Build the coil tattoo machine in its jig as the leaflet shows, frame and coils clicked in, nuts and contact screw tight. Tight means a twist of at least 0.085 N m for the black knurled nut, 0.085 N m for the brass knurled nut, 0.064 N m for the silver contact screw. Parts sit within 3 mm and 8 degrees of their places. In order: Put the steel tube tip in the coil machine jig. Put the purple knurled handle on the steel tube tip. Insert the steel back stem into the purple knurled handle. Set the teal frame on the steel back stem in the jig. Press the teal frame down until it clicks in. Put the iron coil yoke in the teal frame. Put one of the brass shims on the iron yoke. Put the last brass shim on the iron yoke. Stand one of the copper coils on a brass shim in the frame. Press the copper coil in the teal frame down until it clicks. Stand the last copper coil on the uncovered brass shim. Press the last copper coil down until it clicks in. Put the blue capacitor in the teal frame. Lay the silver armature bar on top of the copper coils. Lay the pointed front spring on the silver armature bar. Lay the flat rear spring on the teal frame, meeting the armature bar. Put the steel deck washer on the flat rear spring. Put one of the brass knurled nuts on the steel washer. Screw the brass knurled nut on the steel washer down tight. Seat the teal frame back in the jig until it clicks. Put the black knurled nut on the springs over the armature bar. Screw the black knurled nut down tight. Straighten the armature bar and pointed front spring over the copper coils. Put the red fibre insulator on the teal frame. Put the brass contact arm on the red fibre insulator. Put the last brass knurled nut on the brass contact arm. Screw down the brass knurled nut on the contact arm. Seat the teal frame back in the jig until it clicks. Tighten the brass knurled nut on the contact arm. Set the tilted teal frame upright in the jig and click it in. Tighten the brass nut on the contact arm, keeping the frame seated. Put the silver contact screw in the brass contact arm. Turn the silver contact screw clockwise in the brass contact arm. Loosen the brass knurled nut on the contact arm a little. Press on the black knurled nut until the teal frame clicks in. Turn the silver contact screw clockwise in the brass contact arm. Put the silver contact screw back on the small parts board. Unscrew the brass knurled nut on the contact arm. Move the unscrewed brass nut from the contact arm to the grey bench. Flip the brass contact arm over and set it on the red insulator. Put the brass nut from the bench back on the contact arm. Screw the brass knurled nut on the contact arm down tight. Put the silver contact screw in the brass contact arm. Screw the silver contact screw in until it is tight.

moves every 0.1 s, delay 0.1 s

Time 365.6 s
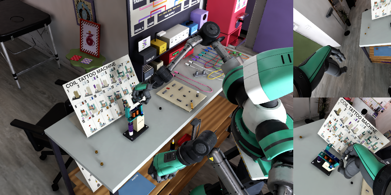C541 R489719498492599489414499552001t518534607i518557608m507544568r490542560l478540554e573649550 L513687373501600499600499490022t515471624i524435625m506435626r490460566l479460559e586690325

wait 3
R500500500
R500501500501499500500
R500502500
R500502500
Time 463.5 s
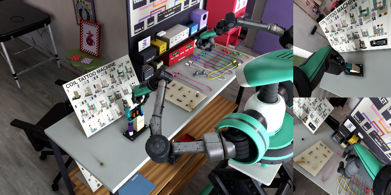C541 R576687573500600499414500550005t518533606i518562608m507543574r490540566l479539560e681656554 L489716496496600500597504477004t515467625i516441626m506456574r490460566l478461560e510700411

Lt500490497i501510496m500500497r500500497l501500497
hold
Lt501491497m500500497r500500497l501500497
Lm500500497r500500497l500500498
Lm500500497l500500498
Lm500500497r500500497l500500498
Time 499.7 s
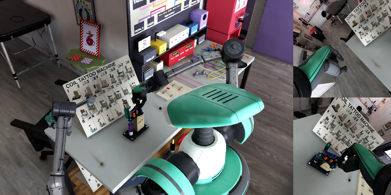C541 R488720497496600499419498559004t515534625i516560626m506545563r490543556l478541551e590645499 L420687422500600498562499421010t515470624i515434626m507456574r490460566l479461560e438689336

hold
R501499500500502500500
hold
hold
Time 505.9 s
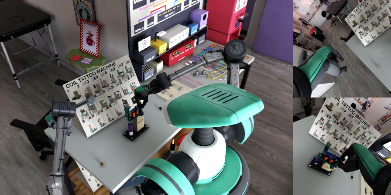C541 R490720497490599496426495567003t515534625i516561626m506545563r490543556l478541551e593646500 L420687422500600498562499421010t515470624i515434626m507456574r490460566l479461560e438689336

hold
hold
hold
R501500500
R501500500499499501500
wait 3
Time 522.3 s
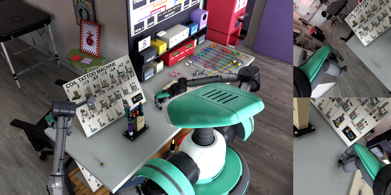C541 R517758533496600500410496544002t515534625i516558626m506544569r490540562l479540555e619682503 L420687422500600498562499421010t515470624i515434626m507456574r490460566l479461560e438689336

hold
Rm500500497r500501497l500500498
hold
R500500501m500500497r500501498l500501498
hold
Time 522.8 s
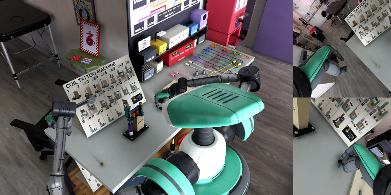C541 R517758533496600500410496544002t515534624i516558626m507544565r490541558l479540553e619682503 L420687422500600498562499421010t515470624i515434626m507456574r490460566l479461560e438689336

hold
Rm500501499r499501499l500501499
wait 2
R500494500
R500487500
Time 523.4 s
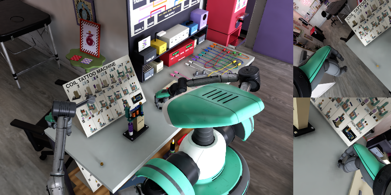C541 R517758533496600500410496544002t515534624i516558626m507545563r490542556l478542551e619682503 L420687422500600498562499421010t515470624i515434626m507456574r490460566l479461560e438689336

R500481500
R500481499
R500487499
hold
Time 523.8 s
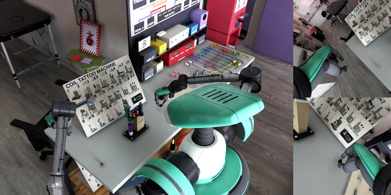C541 R517752533496600501411496545002t515534624i516558626m507545563r490542556l478542551e621683502 L420687422500600498562499421010t515470624i515434626m507456574r490460566l479461560e438689336

hold
hold
R497488497
R494475493
R490461488
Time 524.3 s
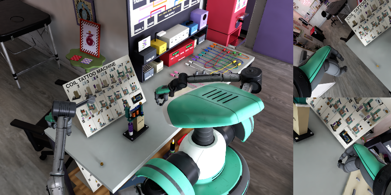C541 R517750533496600500411496545002t515534624i516558626m507545563r490542556l478542551e621683502 L420687423500600498562499421010t515470624i515434626m507456574r490460566l479461560e438689336

R489455485
R487449483500501499500t502509497r500501499
R487448483
R485448481
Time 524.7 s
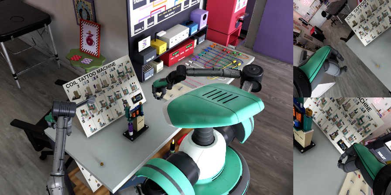C541 R512733527496600501411496545002t515534624i516558626m507545563r490542556l478542551e620679502 L420687422500600498562499421010t515470624i515434626m507456574r490460566l479461560e438689336

R483451478500501500500e484473502
R477462470e479469502
R471475462500502500500e472466502
R467487457500502500500
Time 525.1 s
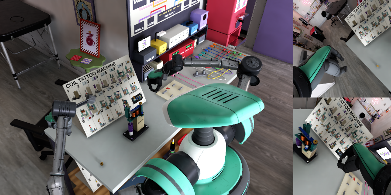C541 R505713519496600501411496546002t516534624i516558626m507545563r490543556l478542551e614668503 L420687422500600498562499421010t515470624i515434626m507456574r490460566l479461560e438689336

R465494455500503500500
R466497456
R469499458499502500500
R477505469
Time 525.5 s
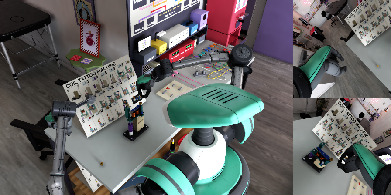C541 R491710501497600502413497549002t516534624i516558626m507545563r490543556l478542551e599652502 L420687422500600498562499421010t515470624i515434626m507456574r490460566l479461560e438689336

R486511481499501501500
R494510492500501501500
hold
hold
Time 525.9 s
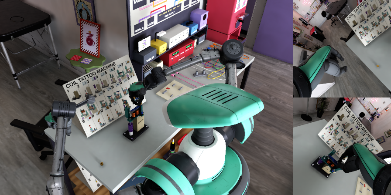C541 R484713492497600501414497551002t516534624i516558626m507545563r490543556l478542551e589647501 L420687422500600498562499421010t515470624i515434626m507456574r490460566l479461560e438689336

hold
hold
R501500501499500501500
R502501501499500502500
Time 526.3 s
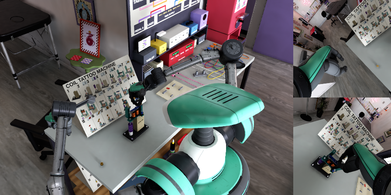C541 R485713492496600501414496551002t516534624i516558626m507545563r490543556l478542551e589647501 L420687422500600498562499421010t515470624i515434626m507456574r490460566l479461560e438689336

R502502501
R501502500
R500502500
hold
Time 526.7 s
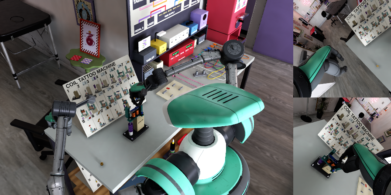C541 R485714492495600500414496551002t516534624i516558626m507545563r490543556l478542551e590648501 L420687422500600498562499421010t515470624i515434626m507456574r490460566l479461560e438689336

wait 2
R500500501
R500501501500501500500
hold
R500502500
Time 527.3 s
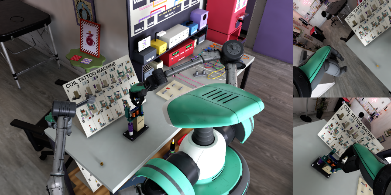C541 R485714492495600500414496552002t516534624i516558626m507545563r490543556l478542551e590648501 L420687422500600498562499421010t515470624i515434626m507456574r490460566l479461560e438689336

R500503500
R500504500
R500503500
hold
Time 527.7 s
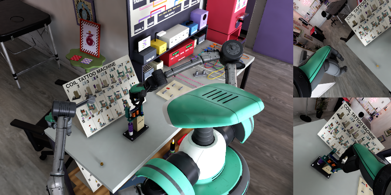C541 R485716493495600500414496552002t516534624i516558626m507545563r490543556l478542551e589648501 L420687422500600498562499421010t515470624i515434626m507456574r490460566l479461560e438689336

hold
hold
L504502503503501498500t500499500i500502500
L508506508506502495500t500497500i501504500
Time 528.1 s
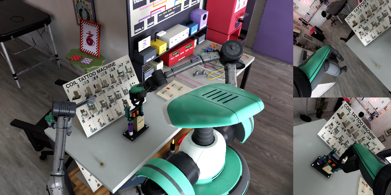C541 R485716493495600500414496552002t516534624i516558626m507545563r490543556l478542551e589648501 L420687423500600499562499421010t515470624i515434626m507456574r490460566l479461560e438689336

L512509512510504493500
L514510514512504491500t499497500i500504500
L515512515514505490500t500497500
L517513517514505489500t500499500l500500499
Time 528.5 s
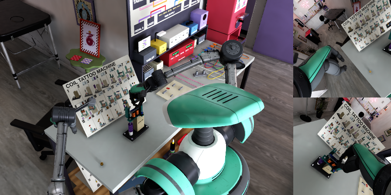C541 R485716493495600500414496552002t516534624i516558626m507545563r490543556l478542551e589648501 L426691428511599512558504418005t515467624i516438626m507456574r490460566l479461560e439691333

L517514517515505489500t501488497i502512496m500500499r500500498l500499498
L517513518515505489500t500499500i500502500m500500501r499500500l500500499
L517514518515505489500t501491497i502509497m500500499r500500499l500500499
L517514518515506489500t499505502i499494502m500500501r500500501l500500501
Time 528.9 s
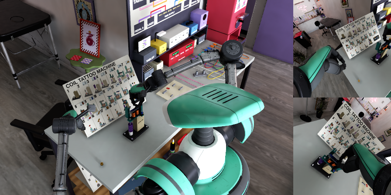C541 R485716493495600500414496552002t516534624i516558626m507545563r490543556l478542551e589648501 L433696436526592530553512416000t515461623i516444625m507456574r490460565l479461559e442695327

L517514518515505490500
L517514518515505490500i499495502
Rt500509498i501489496 L517514518515505489500r500500501
L517515518514505489500e504511497
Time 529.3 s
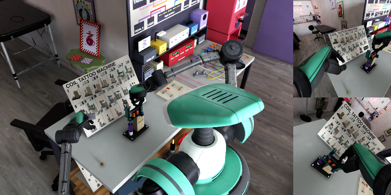C541 R485716493495600500415496552002t516534624i516558626m507545563r490543556l478542551e589648501 L441702444542579545549522416001t515465625i516440626m507456574r490460566l478461559e444700324

L517515518514505489500
L517515518515505489500i500501500
L517515519515505489500
L517515519515505489500
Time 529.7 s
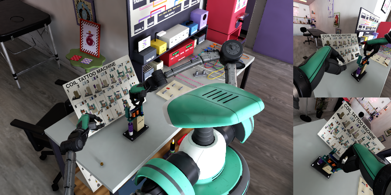C541 R485716493495600500415496552003t516533625i516557626m507545563r490543556l478542551e589648501 L448707452556561555547531417001t515465625i516441626m507456574r490460566l478461560e446706324

L517515519514505490500i500500499
L517516519514505490500
L518516519514505489500
L517516519515505489500
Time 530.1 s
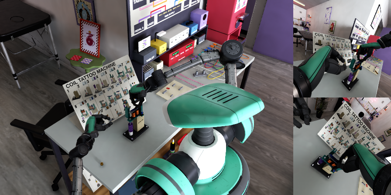C541 R485716493495600500415496552003t516533625i516557626m507545563r490543556l478542551e589648501 L457713461570538561546541422001t515465625i516442625m507456574r490460566l478461560e451725332

L515514516515505489500
L513512514514505490500e528541527
L516512518509503493500
L521512524505501497500
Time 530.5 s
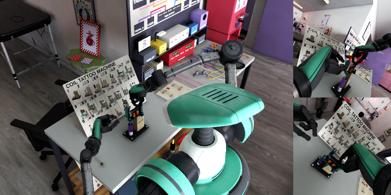C541 R485716493495600500414496552003t516533625i516557626m507545563r490543556l478542551e589648501 L462717466577518562548549427001t515465625i516442625m507456574r490460566l478461560e459739341

L522511524
L518508519
L510504511
R500500499
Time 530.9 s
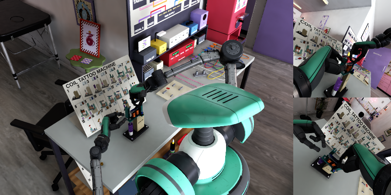C541 R485716493495600500415496552003t516533625i516557626m507545563r490543556l478542551e589648501 L470721475577515562548550428001t515465625i516442625m507456574r490460566l478461560e464745349

L500500500
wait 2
L501500500
L502501502500501500500
L503501504
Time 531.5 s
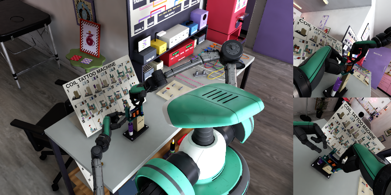C541 R485716492495600500415496552003t515533625i516557626m507545563r490543556l478542551e589648501 L471721475577516562548550428001t515465625i516442625m507456574r490460566l478461560e464745350

L504501505
L504502504
Ri501491497 L504502504
L504502504
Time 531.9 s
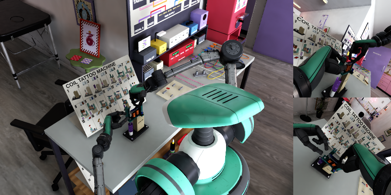C541 R485716492495600500414496552003t515533625i516557626m507545563r490543556l478542551e589648501 L472722477578515561547550427001t515465625i516442625m507456574r490460566l478461560e465746352

L505501504
L504502504499501500500
L504502504
L503501503
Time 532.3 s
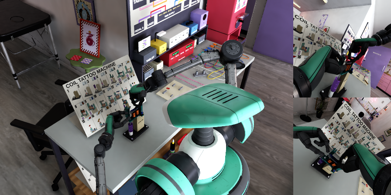C541 R485716492495600500414496552003t515533625i516557626m507545563r490543556l478542551e589648501 L474723479578516561547549427001t515465625i516442625m507456574r490460566l478461560e465746353

hold
hold
hold
Rt500505499i501495499 L500500500
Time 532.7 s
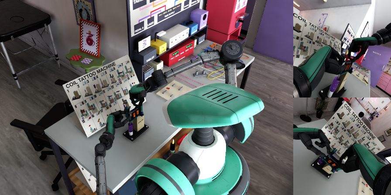C541 R485716492495600500414496552003t515533625i516557626m507545563r490543556l478542551e589648501 L475723480578516560547549426001t515465625i516442625m507456574r490460566l478461560e465746353

Rt501500500i500499500
Rt500499500i500501500
Rt500498500i500501500
Rt500498500i500502500
Rt500497500i500503500
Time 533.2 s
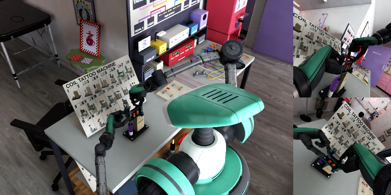C541 R485716492495600500414496552005t516531625i516559626m507545563r490543556l478542551e589648501 L475723480578516560547549426001t515465625i516442625m507456574r490460566l478461560e465746354

Rt500498500
Rt500501499m500500502r500499504l500499503
Rm500499507
Ri500501499m500500505r500497504l501498506
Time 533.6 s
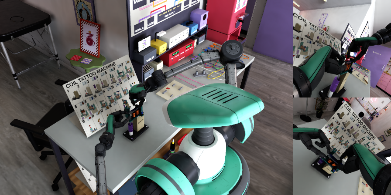C541 R485716492495600500414496552009t515529625i516561626m507545564r490542557l478541551e589648501 L475723480578516560547549426001t515465625i516442625m507456574r490460566l478461560e465746354

R500500500500500499500t499501500m500500503r500499505
R501500499501500498500m500500502r500499505l500500503
Rr500500504l500500502
Rm500500502l500500502
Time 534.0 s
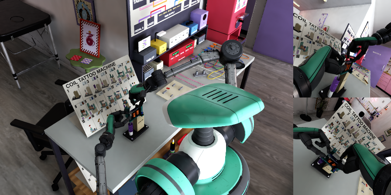C541 R485716492496600500414497552007t515531624i516562625m507544569r490540563l479539557e588648501 L475723480578516560547549426001t515465625i516442625m507456574r490460566l478461560e465746354

Rm499500502r500500502
Rm499500502r500500501
Rm500500502
Rt500503500i499498500m500500503
Rt500505500i500496500m500500502
hold
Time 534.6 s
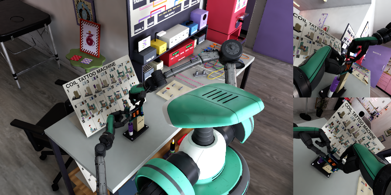C541 R485716492497600501414497552006t515532624i516562625m506544573r490540566l478539559e588647501 L475723480578516560547549426001t515465625i516442625m507456574r490460566l478461560e465746354

Ri500495500
Rt501503499i501497499
Rt501507498i501493498m500500497r500500497l501500498
hold
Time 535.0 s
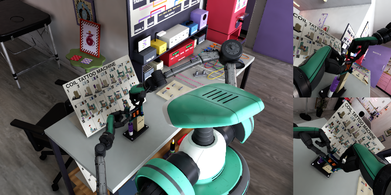C541 R485716492497600501414497552003t515534625i516560626m506544574r490540566l478539559e588647501 L475723480578516560547549426001t515465625i516442625m507456574r490460566l478461560e465746354

Rt501509498i501493498m500500497r500500497l501500497
Rm500500497r500500497
Rm500500497l500500498
Rm500500497r500500497l500500498
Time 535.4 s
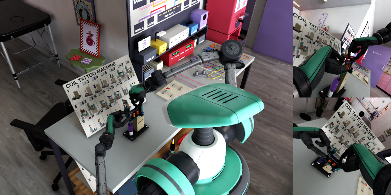C541 R485716492497600501414497552002t515535625i516559625m506544571r490540562l479539556e588647501 L475723480578516560547549426001t515465625i516442625m507456574r490460566l478461560e465746354

hold
Rm500500497r500501498l500501498
hold
hold
Rm500500498r500501499l500501499
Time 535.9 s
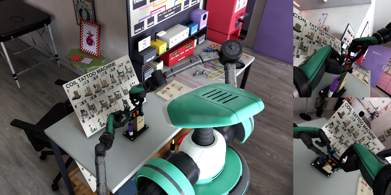C541 R485716492497600501414497552002t515535625i516559626m506544566r490541559l478540553e588647501 L475723480578516560547549426001t515465625i516442625m507456574r490460566l478461560e465746354

hold
hold
Rr500501499
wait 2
Rt501503499i501497499m500500501r500499501l500500501
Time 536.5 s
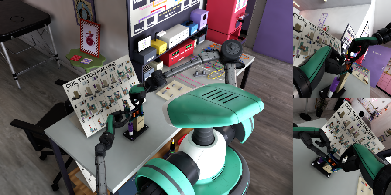C541 R485716492497600501414497552002t515535625i516559626m506544564r490542558l478541552e588647501 L475723480578516560547549426001t515465625i516442625m507456574r490460566l478461560e465746354

Rt500496500i500504500m500500502r500499503l500500502
Rt498495500i501504500m500500503
Rt495497500i505503500m500500503r500500503l501499502
Rt491502500i509499500m500500503
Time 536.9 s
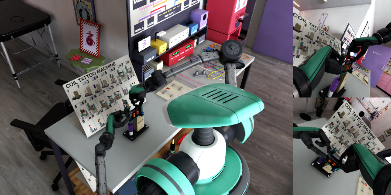C541 R485716492497600501414497552006t515532625i517562625m506544566r490541560l478541554e588647501 L475723480578516560547549426001t515465625i516442625m507456574r490460566l478461560e465746354

Rt489505500i510495500r500500502l500500502
Rt493507500i507494500
Rt499507499i501493499m500500501l500500501
Rt505509499i496492498m500500501r500500501
